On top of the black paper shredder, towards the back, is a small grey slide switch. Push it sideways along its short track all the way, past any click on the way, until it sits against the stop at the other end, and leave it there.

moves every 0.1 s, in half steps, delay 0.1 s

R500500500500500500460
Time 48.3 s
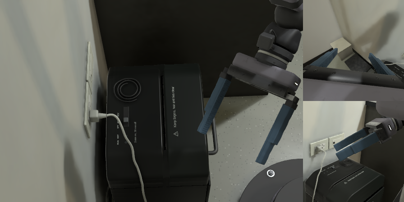C559 R527719356454549426428527564128e546610416

R494504506503498501460
R485512515508496502460
R473522526516492505460
R461532537523488505460
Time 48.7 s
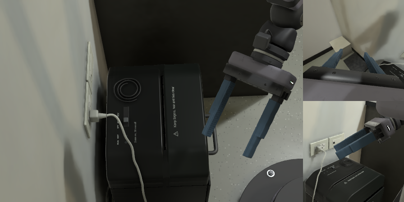C559 R525721358455552427426523563071e546609416

R452540546529486507460
R446546552532484508460
R444546551533484507483
R444548551533486507500
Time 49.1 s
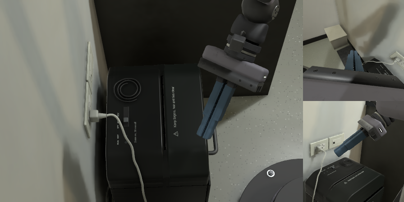C559 R514730369459565435418506557000e545608414

R445548550533484510500
R445548550533484510500
R445550550534486509500
R446552548534486509500
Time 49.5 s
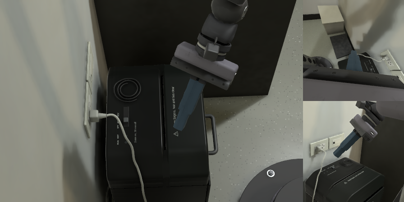C559 R501741380462577448412487546000e543611411

R444552547533484507500
R444554544533484507500
R446558543533484510500
R447560540533484510500
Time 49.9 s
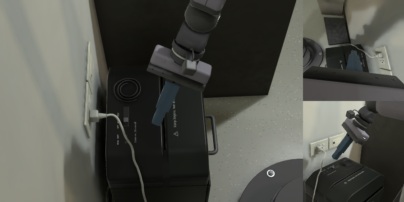C559 R489752390463586464408473530000e539618407

R447560536533486510500
R448562531533486510500
R455560522530486509500
R462556514526488506500
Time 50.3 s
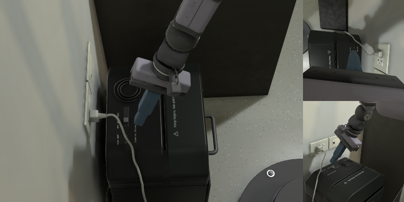C559 R478766398461590481408462511000e537631403

R473544508521492505500
R484530504514494504500
R490516503508498502500
R496506500503500501500
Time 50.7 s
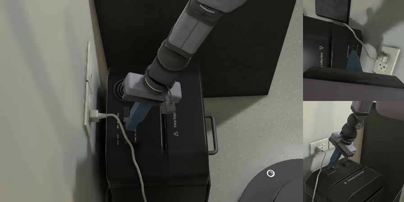C559 R473774400459591490409459500000e536641398

hold
hold
R498500501
R490506503
R485512506
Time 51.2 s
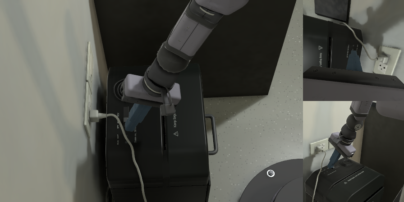C559 R473775399459591491409459500000e536642398

R486520508
R486522508
R491520509
R495512512
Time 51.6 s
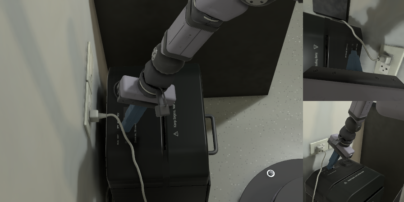C559 R470778401459591491409459500000e538649398

R497506515
R499502519
R499500523
R498500530
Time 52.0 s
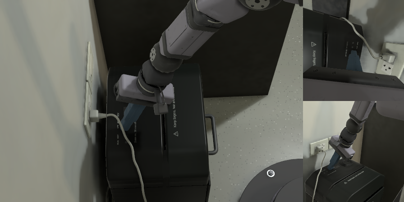C559 R469780403459591490409459499000e539652399

R499500535
R499500528
R500500525503502501500
R499500528
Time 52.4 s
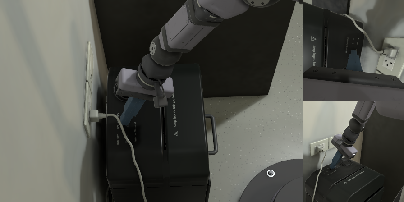C559 R469780407459591489409459499000e540653402

R500500516
R500498504
R501494502
R504484498
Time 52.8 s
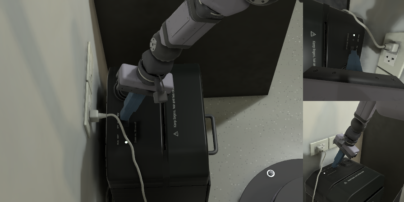C559 R469780410459591490409458500000e540653403

R512468493
R521460488
R523462492
R520470496
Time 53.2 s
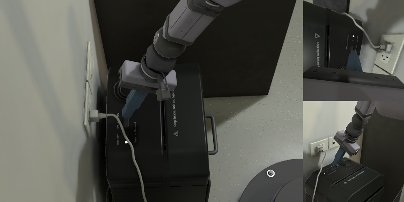C559 R472774409458590491409458500000e538644403

R511482499
R504494498
hold
hold
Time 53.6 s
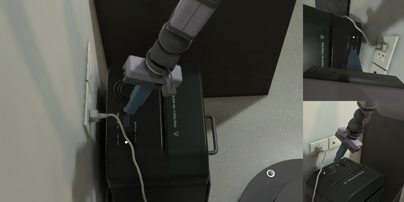C559 R474770409459591491409458500000e537638404

R510478501500500500540
R521452505500500500540
R532426508500500500540
R541416507500500500540
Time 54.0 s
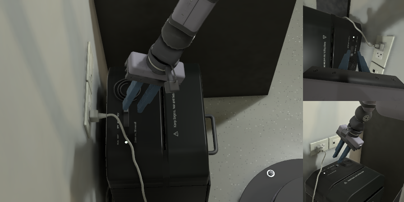C559 R476765409459591491409458500041e537632405

R535426506500500500538
R525450504
R513474502
hold
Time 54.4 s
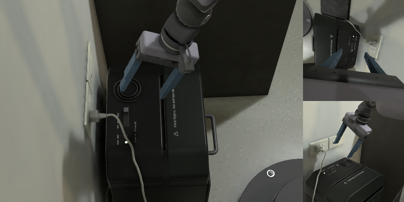C559 R483749411458590492409458500090e540614406

R502500499
hold
hold
hold
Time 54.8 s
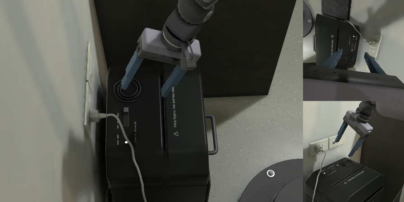C559 R484748411459591491409458500090e540613406

hold
hold
hold
hold
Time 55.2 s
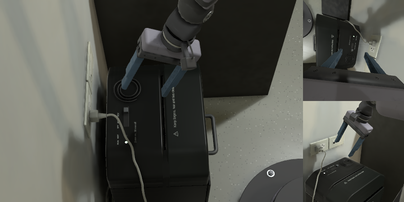C559 R484748411459591491409458500090e540613406

hold
hold
hold
hold
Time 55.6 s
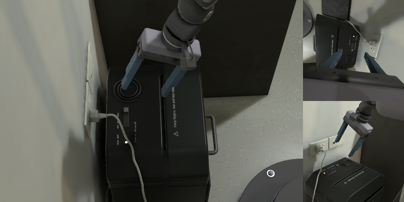C559 R484748411459591491409458500090e540613406

hold
hold
hold
hold
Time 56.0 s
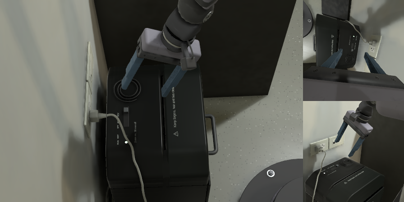C559 R484748411459591491409458500090e540613406

done
